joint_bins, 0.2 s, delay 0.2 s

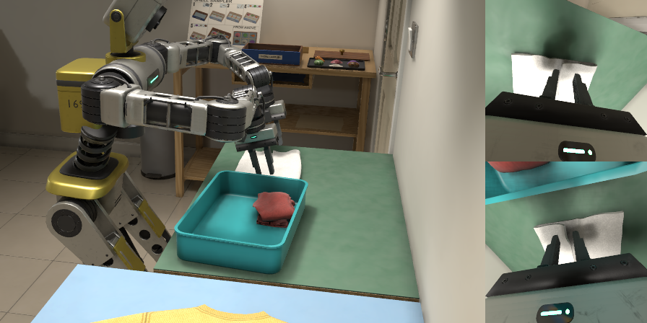R joints 88 15 -96 107 71 -86 7, 413 1 850, 28 -2 -96, -96 8 -28, 26. L joints 86 62 -94 122 71 -76 -30, 422 235 849, 27 -1 -96, 96 -4 27, 28. Torso joints 336. Base. Camera 508 -1490 1473, -10 92 -37, 99 11 2

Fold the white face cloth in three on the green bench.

132 129 135 144 146 120 139 87 135 139 133 147 146 113 135 86 129 128 128 128
